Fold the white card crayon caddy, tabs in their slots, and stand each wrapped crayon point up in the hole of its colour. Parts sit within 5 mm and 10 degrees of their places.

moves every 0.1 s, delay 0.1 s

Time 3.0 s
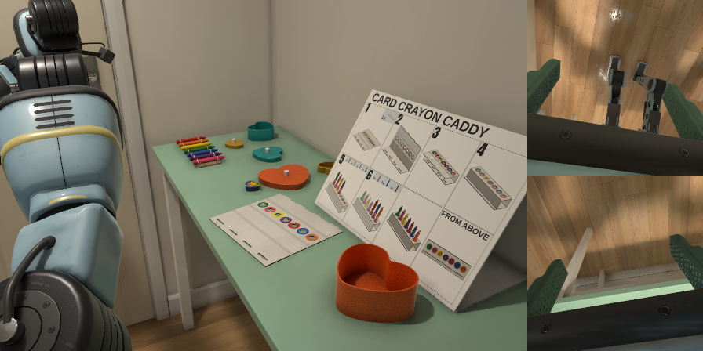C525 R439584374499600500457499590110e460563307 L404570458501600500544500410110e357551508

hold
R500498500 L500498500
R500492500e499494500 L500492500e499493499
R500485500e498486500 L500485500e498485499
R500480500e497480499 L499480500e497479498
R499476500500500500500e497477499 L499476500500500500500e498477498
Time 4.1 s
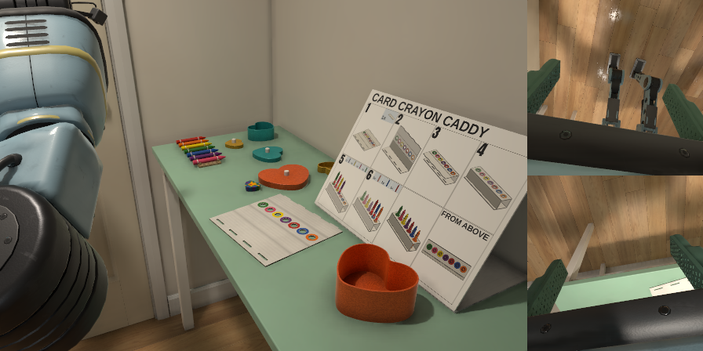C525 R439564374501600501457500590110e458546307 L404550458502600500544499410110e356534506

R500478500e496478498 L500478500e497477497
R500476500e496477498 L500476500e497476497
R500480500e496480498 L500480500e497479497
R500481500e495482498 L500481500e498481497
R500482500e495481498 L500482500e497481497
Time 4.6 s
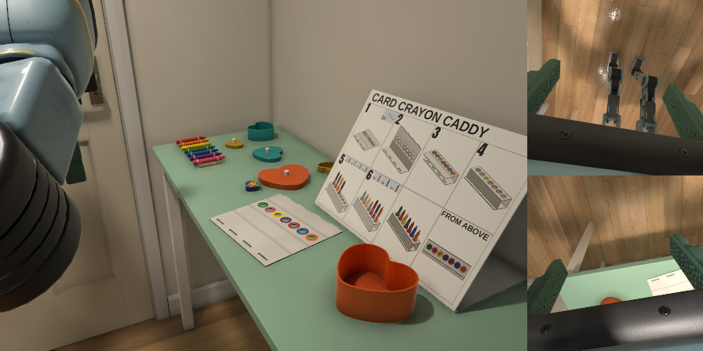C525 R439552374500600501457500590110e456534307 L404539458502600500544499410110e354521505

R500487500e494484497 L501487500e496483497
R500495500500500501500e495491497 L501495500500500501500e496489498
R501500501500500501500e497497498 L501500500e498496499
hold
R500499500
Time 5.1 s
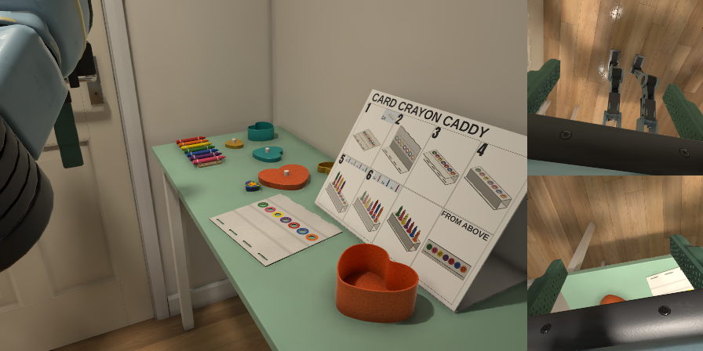C525 R439548374499600500457499590110e453527305 L404535458501600500544500410110e352514504

hold
hold
L500499500
R499500501500500501500
R496500503501500502500
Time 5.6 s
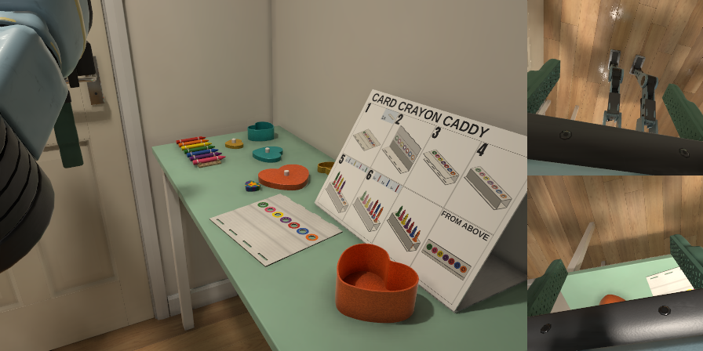C525 R439548374499600500457499590110e453527305 L404535458501600500544500410110e352515504

R493501504502500504500e500500500
R491503506502500506500e500499499
R489503508503500508500
R485503509503500509500e500500501
R482503511504501511500
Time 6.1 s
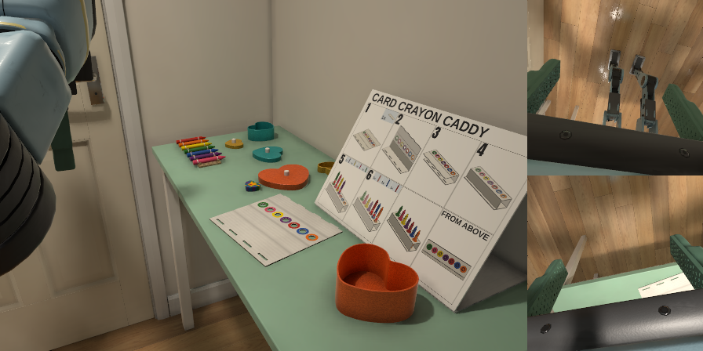C525 R434549377489599505457491590110e453528306 L404535458501600500544500410110e352514504

R479502513505502513500e500501499
R477502514505502515500e500501499
R475500515505503517500e500502499
R473497516505504519500e500503500
R472494518505506521500e500503500
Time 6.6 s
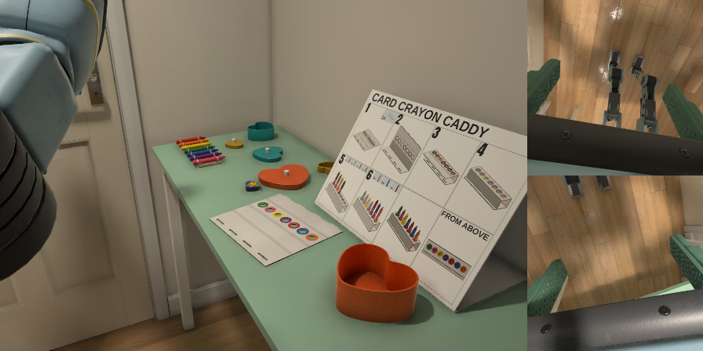C525 R422550385463592514466472590110e453529306 L404535458501600500544500410110e352515504

R472491519505507523500e500504500
R473487521505508525500e500504500
R476483523504510526500e500504500
R479480525503512527500e500504500
R483478527502514528500e499505499
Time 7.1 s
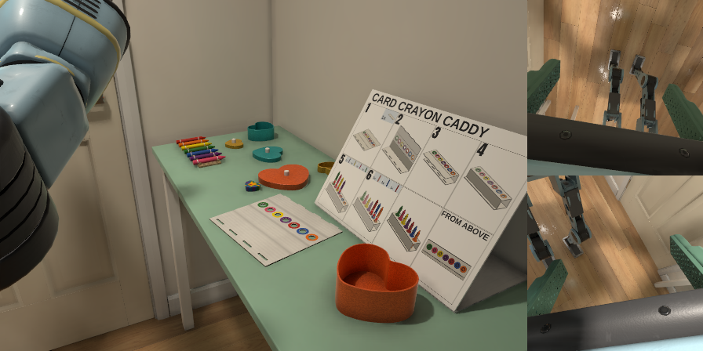C525 R408543396430565529497456590110e453530306 L404535458501600500544500410110e353515504

R489475529501516530500e499505499
R496473531500518531500e500505499
R505475533498520532500e500506499
R514476535497522532500e499506499
R523480536495523532500e499505499
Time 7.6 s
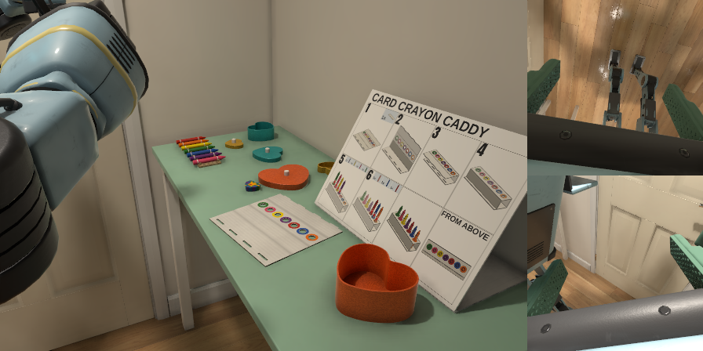C525 R406530413419521555549470582110e453533307 L404535458501600500544500410110e353515504

R532487536493524533500e499506499
R541494535491526533500e499508499
R548502533489527533500e500505499
R553513530487527533500e500505500
R555521525485527532500
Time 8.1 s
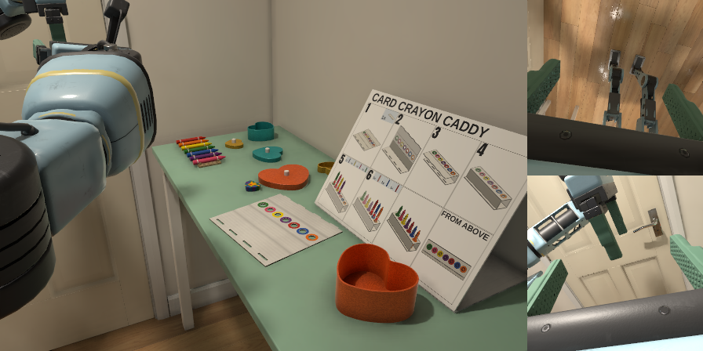C525 R427527432451491587583525549110e453535307 L404535458501600500544500410110e352515504

R555527520484527532500
R552534514483526531500
R549539509483526531500
R545542503483526531500e500503502
R539546496483525531500e499504502
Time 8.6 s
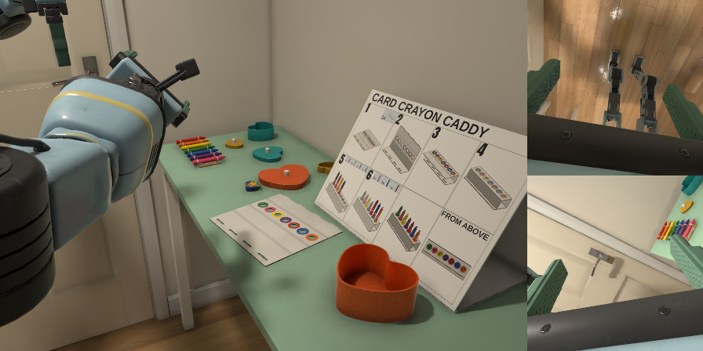C525 R455544440501506600562578495110e453537307 L404535458501600500544500410110e353515504

R533549490483525529500e500503503
R528548486483525528500e500502504
R522548483483524527500e500501506
R516541482484523525500
R509538481484523524500
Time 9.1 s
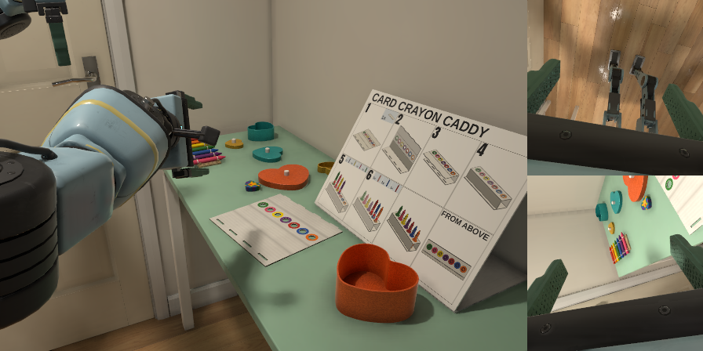C525 R471570433531545584502588452110e452539309 L404534458501600500544500410110e352514504

R503532481484521523500
R497525482484519522500
R491521483485518520500
R488516483485517519500e501499514
R484513482485515518500
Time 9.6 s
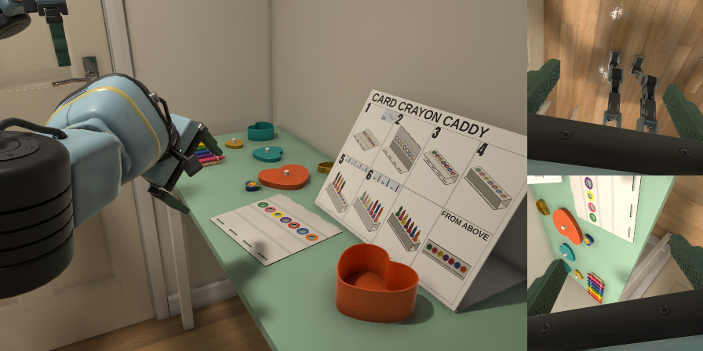C525 R469585423531579554448561440110e453537315 L404535458501600500544500410110e352514504

R482509482485513516500
R481505483486511514500
R480504484486510513500
R480502485487508512500
R482500485488507511500
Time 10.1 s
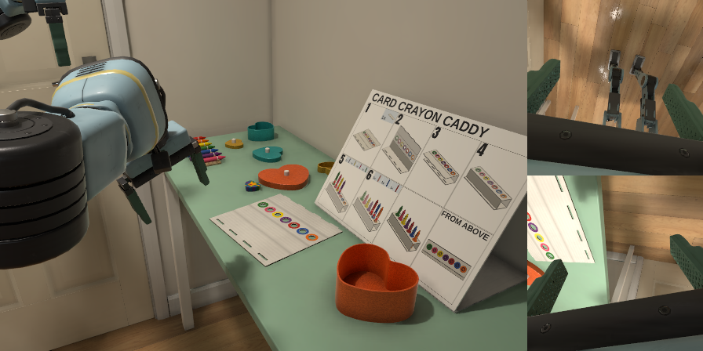C525 R459589413515596525422527443110e453535322 L404534458501600500544500410110e353515504

R483498486488506510500
R484497487489505508500
R486496489491504506500
R488497491492503505500e499502506
R490497492493503505500
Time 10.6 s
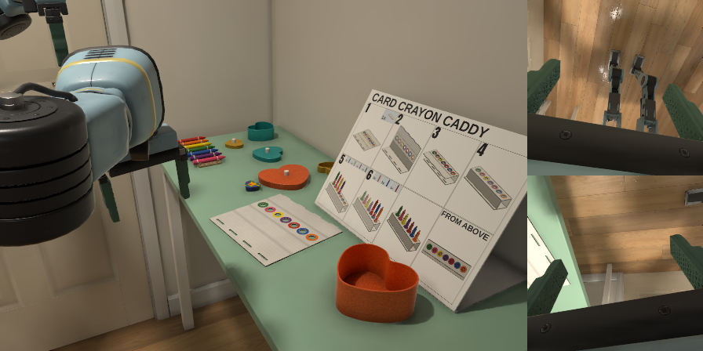C525 R450587406501600505414503448110e453534326 L404535458501600500544500410110e353515504

R493498493495502504500
R495497495497501502500
R496498498498500501500
R498499499499500501500
hold
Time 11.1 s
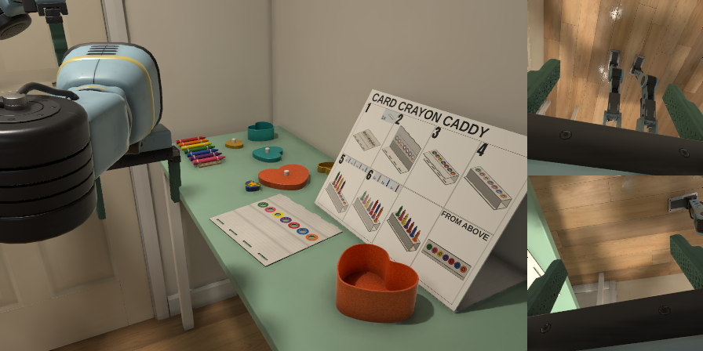C525 R447586404496600498413495451110e453534327 L404535458501600500544500410110e353515504

hold
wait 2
L500501499499500500500
L499502496497500500500
L499503492495499501500
L499503488494499502500
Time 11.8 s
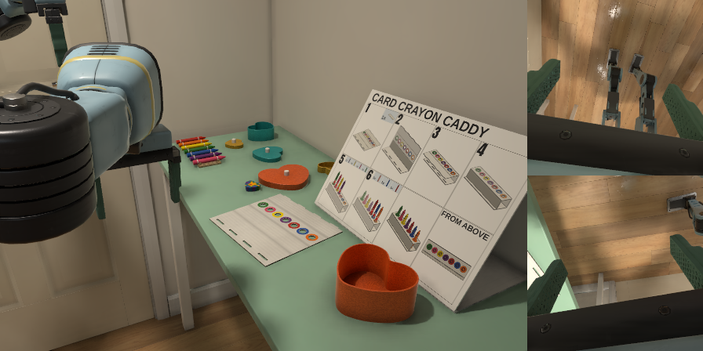C525 R447586404495600498413495451110e453534327 L404535457501600498544498410110e352515504

L498503484491498502500e500502500
L497504480489498502500e498503501
L496504477487497503500e499505501
L495503474485497505500e500507501
L494501471483496506500e500509501
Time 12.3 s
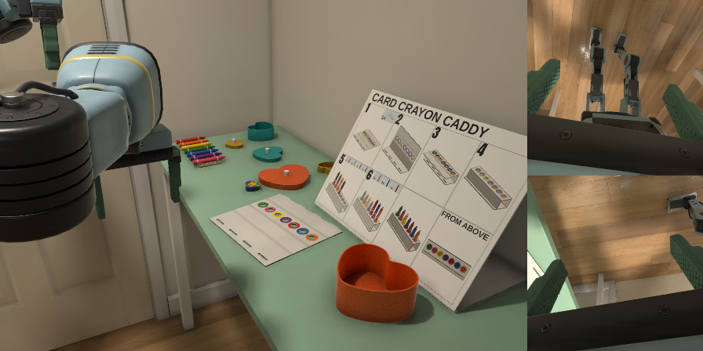C525 R447586404495600498413495451110e453534327 L403537448497598480547484413110e352517504

L493498468481494507500e499509501
L492495465479493509500e499510501
L491490464477492511500e499512501
L491485464476491513500e499513501
L492481465474491516500e499514501
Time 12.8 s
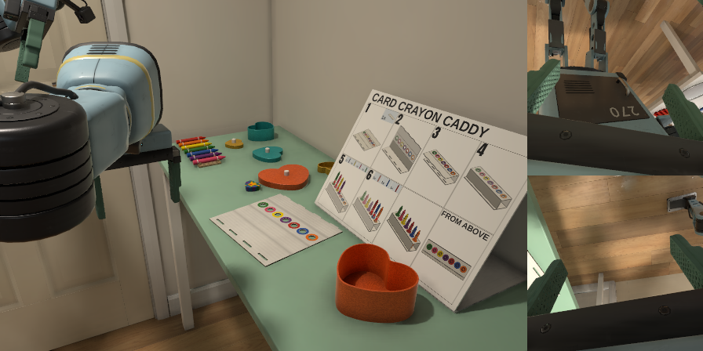C525 R447586404495600498413495451110e453534327 L398535430487583446560463429110e352522505

L493475466473490519500e498514501
L495470469473488522500e497514501
L498465474473488525500e497515501
R500501500 L503462479472488528500e497516501
L508458485472488531500e496517501
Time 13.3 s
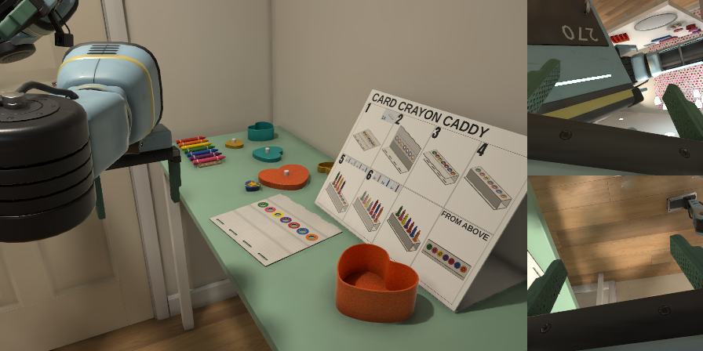C525 R447586404495600498413495451110e453534327 L395521412478540411586465463110e351530505

L514457492472488535500e496517500
L521459499472488538500e495518500
L528463507472489540500e494518500
L535469514472491543500e494518499
L541477519472492545500e494518499
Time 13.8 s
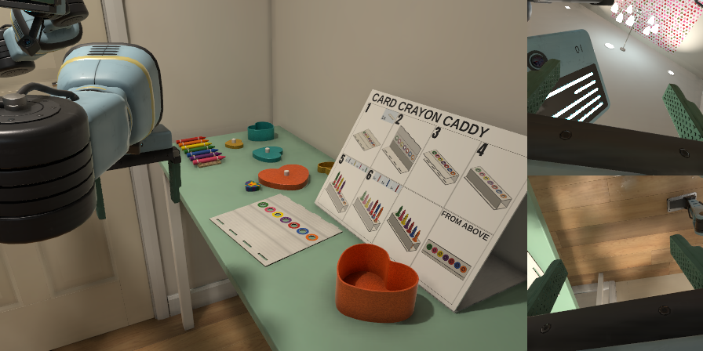C525 R447586404495600498413495451110e453534327 L404499409494479402598518490110e349538505

L546488523473493547500e494518499
L550500524474494548500e495517498
L550511522476495547500e496515498
L547523517479495546500e498513497
L543534512482496545500e500511497
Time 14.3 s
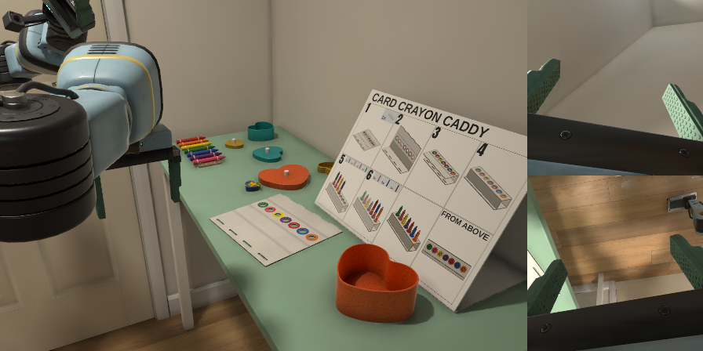C525 R447586404496600498413495451110e453534327 L429494420540450423552581474110e347546504

L537540507484496543500e501508497
L531547502486497542500e503507497
L523552498489498541500e503506496
L516556496490498541500e503507496
L507557493492498540500e504505497
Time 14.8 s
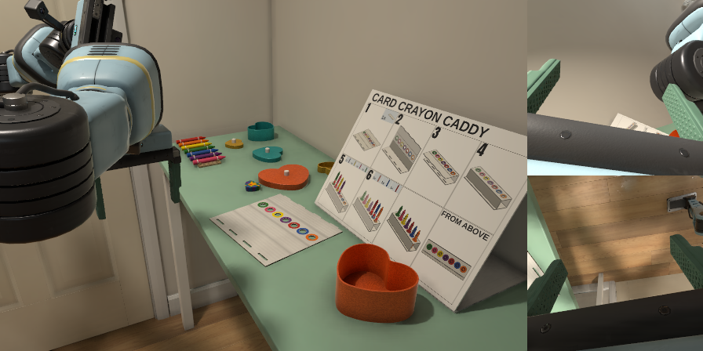C525 R447587404495600498413495451110e453534327 L448517424576479438482585450110e348551503

L499558490495498539500e505504497
L492554488498499536500e506501497
L486550488500500533500e507499497
L482548489503500531500e508499497
L478543490505501529500e509497496
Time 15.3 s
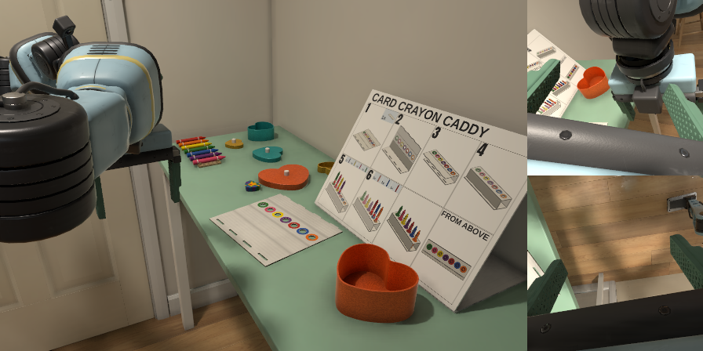C525 R447586404495600498413495451110e453534327 L446547418575528440435549442110e350553501

L475538491506501527500e509496496
L473536493507501525500e509497496
L471532495508501523500e509497496
L470527498509501522500e509497496
L471524501509501520500e508497497
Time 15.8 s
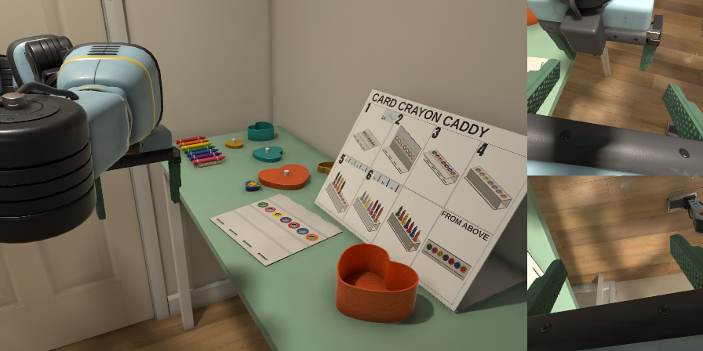C525 R447587404495600498413495451110e453534327 L433568414550567445417518447110e354552499

L471521502509502518500e508497497
L472518503509502517500e508497497
L474514504509501516500e507497496
L476511505508501514500e506497497
L478509505508502512500e505497498
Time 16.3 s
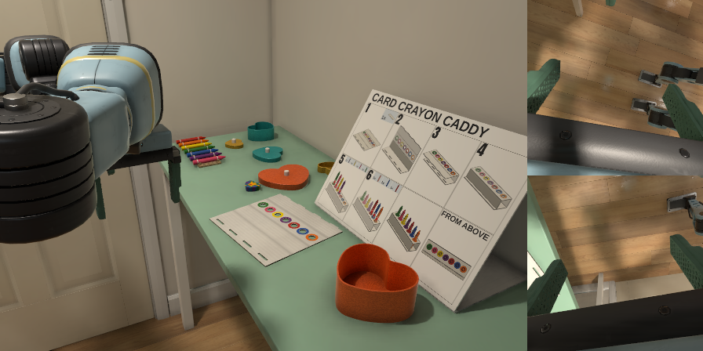C525 R447586404495600498413495451110e453534327 L417579415523587457414498450110e358550497

L480508506507502510500e505499498
L483505506506501509500e504498498
L486505505506501508500e504499498
L490502504505501505500e503498498
L491502503504501504500
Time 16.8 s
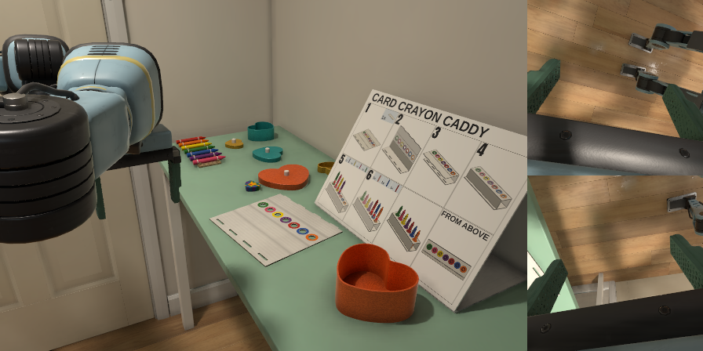C525 R447586404496600498413495451110e453534327 L407583418505595468414488451110e360549496

L494501503502500503500
L497501502501500502500
hold
hold
hold
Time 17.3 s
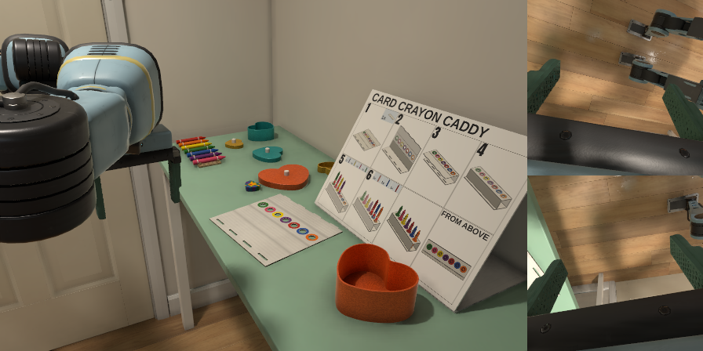C525 R447586404495600498413495451110e453534327 L404583419500596472414486451110e361549496

B503501500
B511503502
B521505504
B532508505
B541510506
B549513508
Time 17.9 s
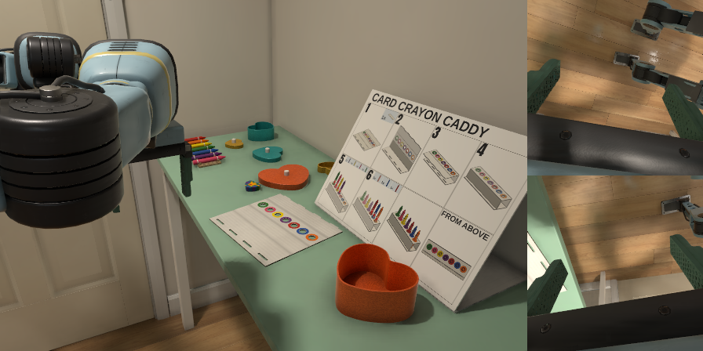C525 R453586410496600498414495450110e460534334 L410583425501596472414486450110e366549502

B555514509
B560516509
B563516510
B564517510
B564517510
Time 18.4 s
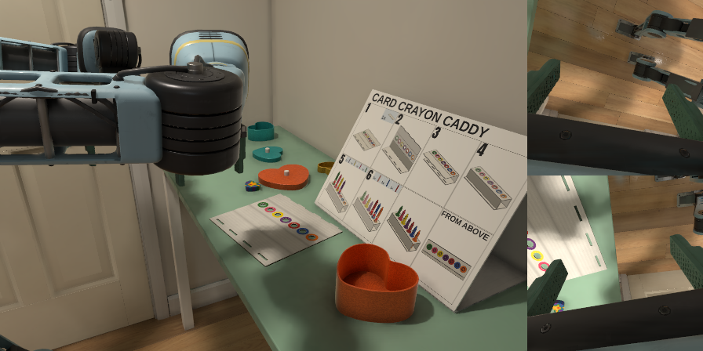C525 R475586435496600498415495447110e484534359 L432583449502596472416486447110e386549523

B561516510
B557514509
B551513508
B544511507
B535509506
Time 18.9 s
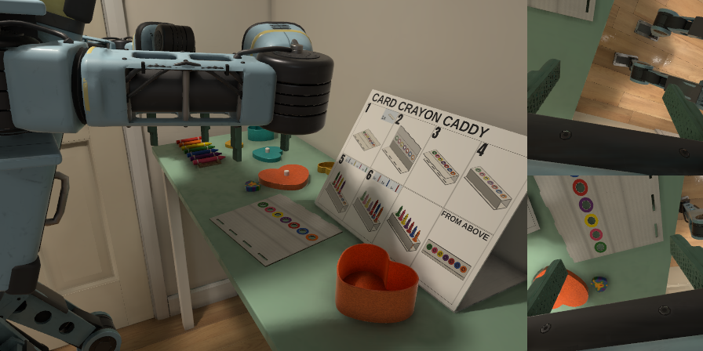C525 R499587462495600497417495444110e510534386 L455583475502596472418486445110e405549547

B525507504
B515504502
hold
hold
hold
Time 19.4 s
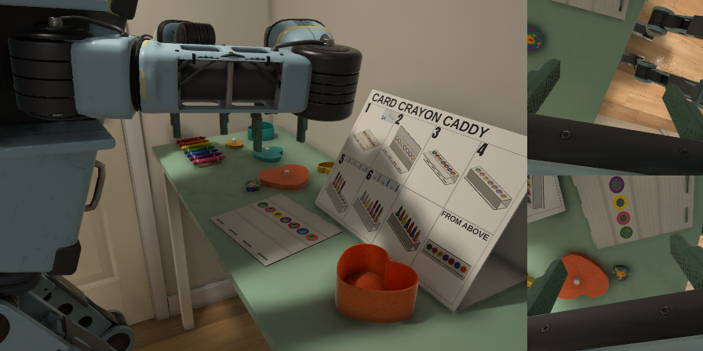C525 R507587473495600497418495443110e519534397 L463583484503596472419486443110e412549556

hold
hold
hold
hold
hold
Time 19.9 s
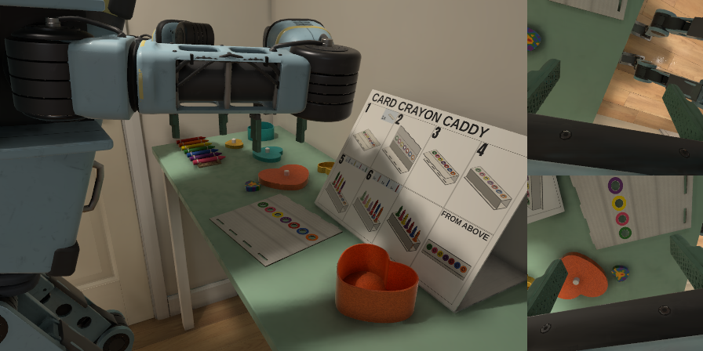C525 R506587472496600497418495443110e519534397 L462583484503596472419486443110e412549556

R499516500 L508514489494499496460
R499532500 L517529478489498492460
R498539500 L521534473487497491460
R498536501 L522532471486497490460
R498537501 L520533473486497490460
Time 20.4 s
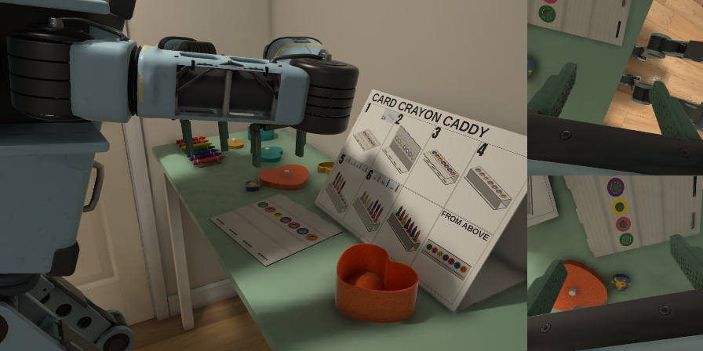C525 R506597472496600497418495443110e518540397 L468593476512591461419486443071e410558554

R498537500 L518534476486497490460
R499537500e496515502 L514537482486497490468
R500534500 L510538487487497490500
R500521500 L505525494492498493500
R499507500
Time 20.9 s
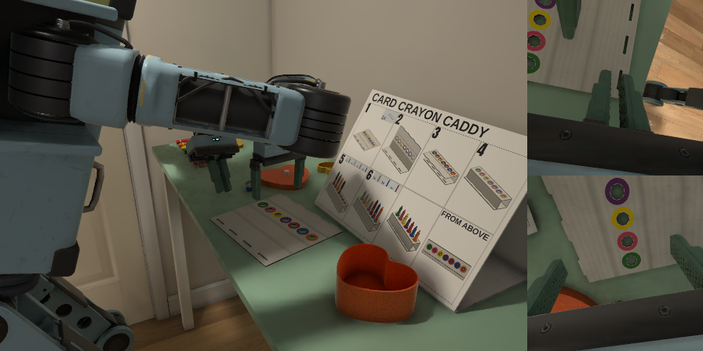C525 R505617472496600497418495443110e516549398 L477612465529575440419486443010e402575547

hold
hold
R500505501 L499515500
R500511502 L499528500
R500514502 L499526500e497506496
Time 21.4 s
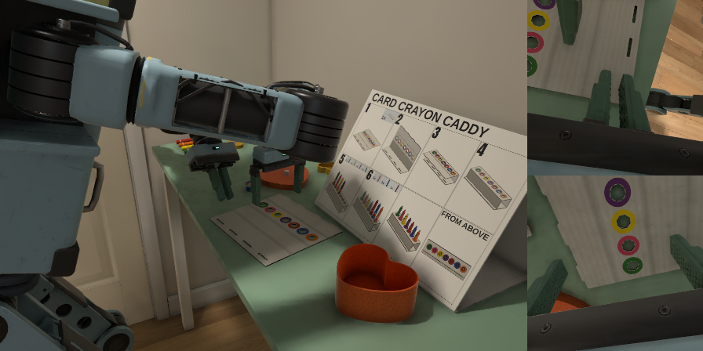C525 R505620473496600497418495443110e515550398 L477617465531573439419487443010e399578546

R500513502 L500516500
R500512500 L500510500
R499510499 L500506500
R498506499500499500500 L500506500
R497501498
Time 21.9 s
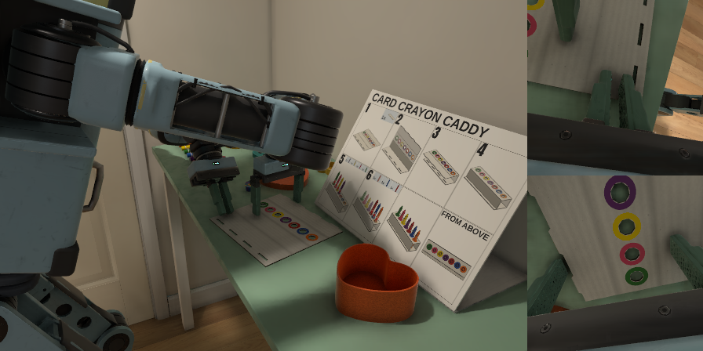C525 R505626473496600497418495443110e514554399 L477624465531572439419487443010e398580545

R496497498
R498493498
R500496500
R502503501
R502506501
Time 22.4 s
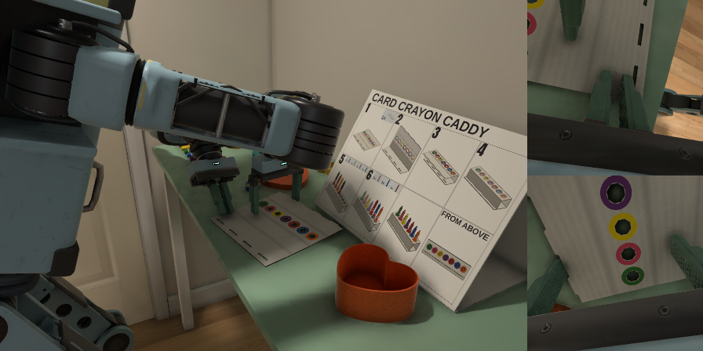C525 R504625473496600497418495442110e514553399 L477624465532572438419487443010e398580545

R500505500
R498501499
R498499498
R498495498
R498490499
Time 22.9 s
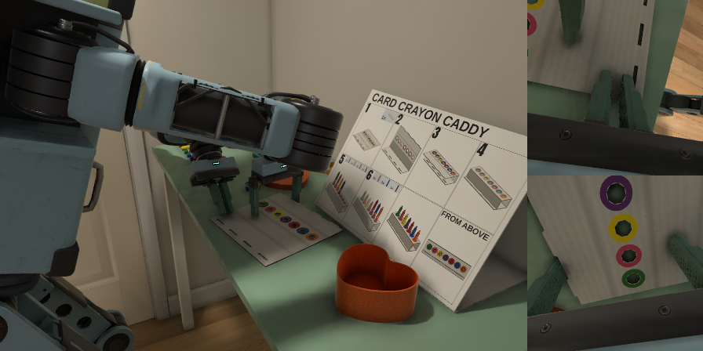C525 R504626473496600497418495442110e514554399 L477624465532572438419487443010e398580545

R497485498
R496482498
R494480497
R493479496e505487497
R491478494
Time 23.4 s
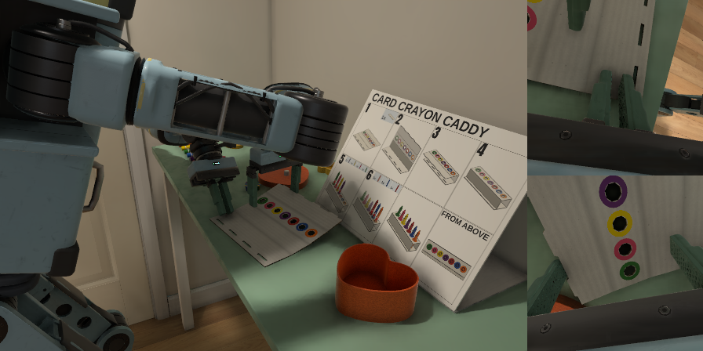C525 R503618472496600497418496443110e516551397 L477624465531572438419487443010e398580545

R489478493
R487478492
R486478491
R484479489
R485483490
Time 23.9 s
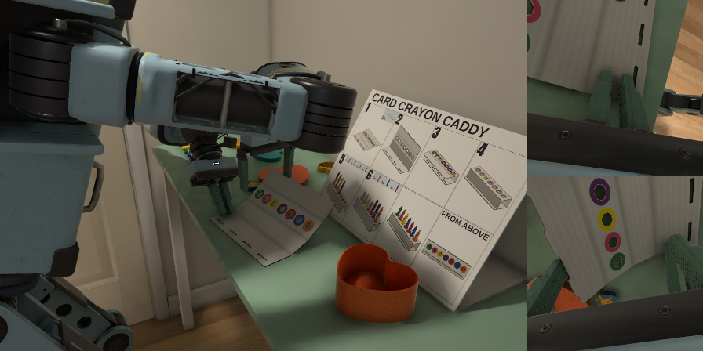C525 R498606468497600498418496443110e518545394 L477624465531572438419487443010e398580545

R495497498
R507512506
R514521510
R516522511499500501460
R519515514500500500460
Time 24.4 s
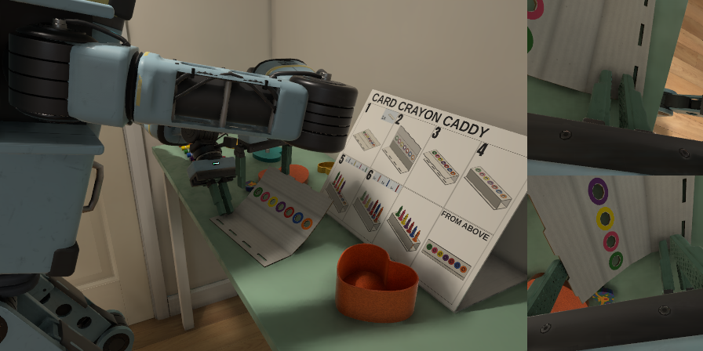C525 R498607469496600498418496442110e518545395 L477624465531572438419487443010e398580545

R522507516501500499460
R524502517501500498460
R525501517501500497460e497495513
R523502516502500498460e497495512
R519502514502500498460
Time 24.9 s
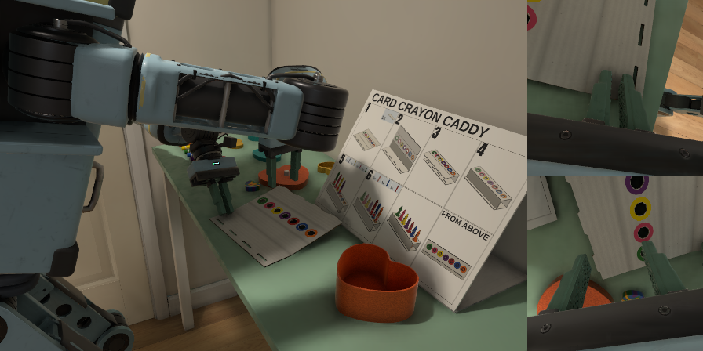C525 R510611477498600498418497443048e516546401 L477624465532572438419487443010e398580545

R514502509501500499466
R509501506
R504500503
R501500501500500499500
hold
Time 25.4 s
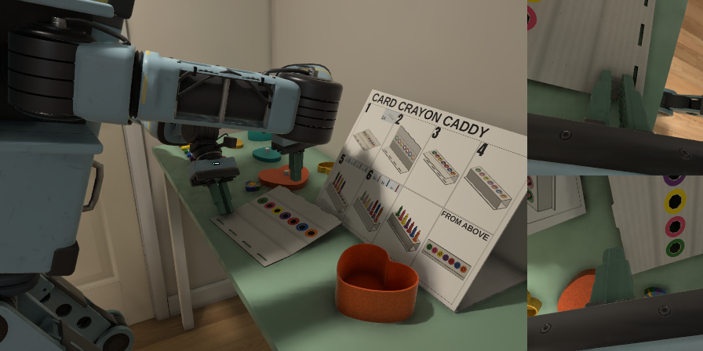C525 R516612481499600500418499442000e515546405 L477624465532572438419487443010e398579545

hold
R502520501
R502538501
R501535500
R499516500
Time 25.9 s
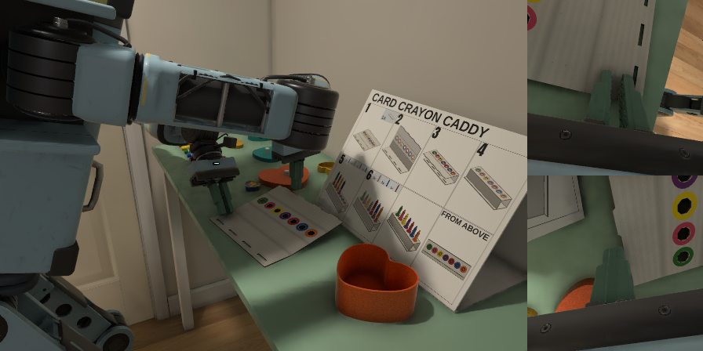C525 R517620481500600500418500443000e513550406 L477624465532572438419487443010e398579545

R495492496
R490473492
R486467490e510483487
R485472490e509484489
R484477489
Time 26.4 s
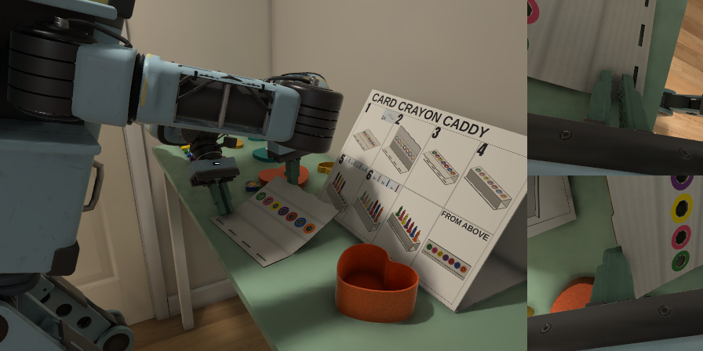C525 R514614479501600500418501443000e515547402 L477624465531572438419487443010e398580545

R484480489
R482482488
R482483487
R484485489
R487487491500500501520
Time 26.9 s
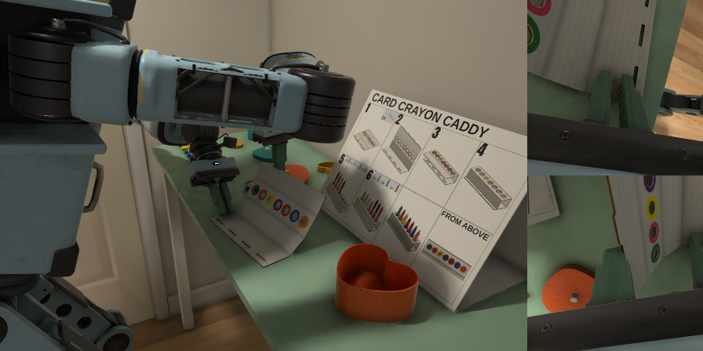C525 R506603474501600500418501443000e518542397 L477624465531572438419487443010e398580545

R488488492
R488489492499500501538
R488492491
R488493491500500500529
R489495492
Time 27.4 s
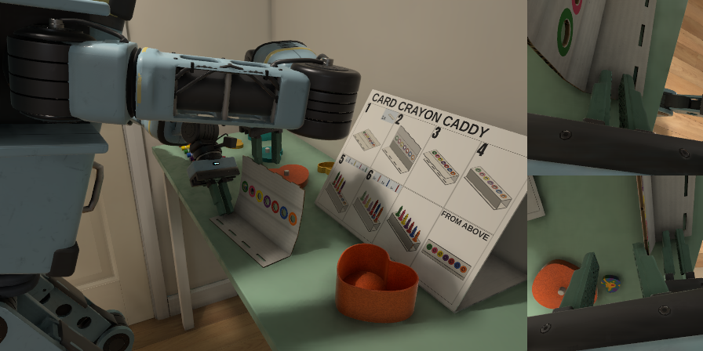C525 R499596469500600500418500443040e519540394 L477624465531572438419487443010e398580545

R489498492500500500526
R487501490
R485504489500500501522e500500495
R485507488
R484510488499499501510
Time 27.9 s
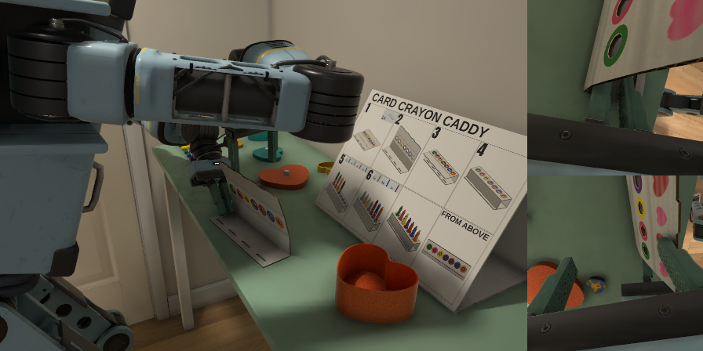C525 R492596464501600501418501443094e519540391 L477624465531572438419487443010e398580545

R483514487 L499506501
R483516488 L499506501501499502500
R484519489 L500506501504500504500
R486522490 L500507501507501506500
R490522492 L499507501507501507500
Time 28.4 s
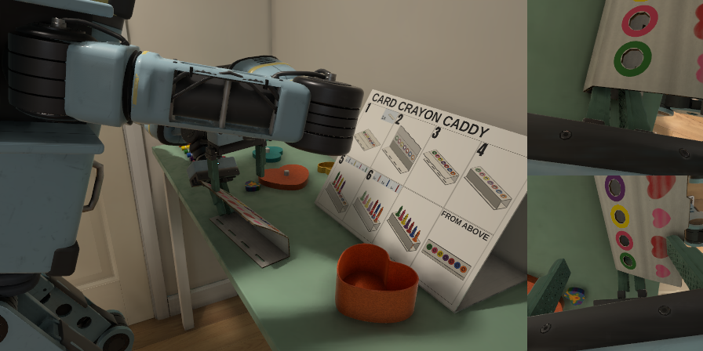C525 R483603458500600500418500443103e519545389 L477624464531574440419487443010e399579545

R493522494 L499507501507501506500
R495521496
R496520497
R496517497
R496515497500500500489
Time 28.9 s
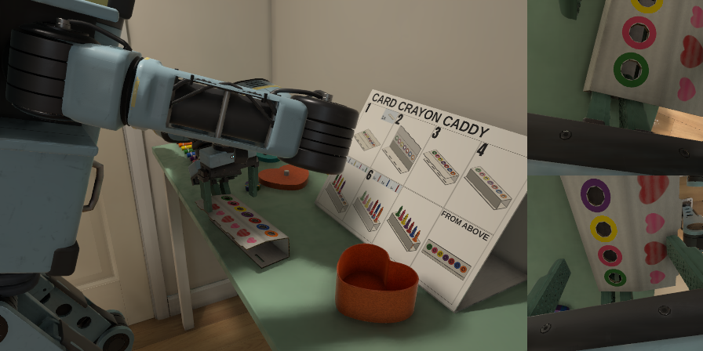C525 R479613455500600500418500443103e517551388 L477625464527579445419488442010e403578544

R498513498
R500512499501500499481
R502510501
R503510501500500500492
R503510502 L500506501502500503500
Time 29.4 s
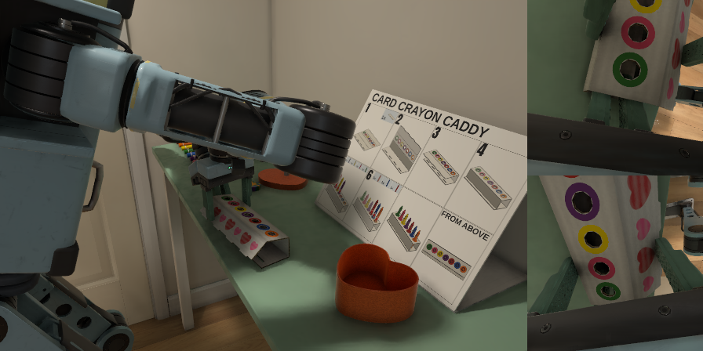C525 R478618455500600500418500443081e516554387 L477625464527579445419487443010e403578544

R502509501499499500490
R503507501500499500490
R501506500499499501490e500499502
R502506500
R500506499499500501493
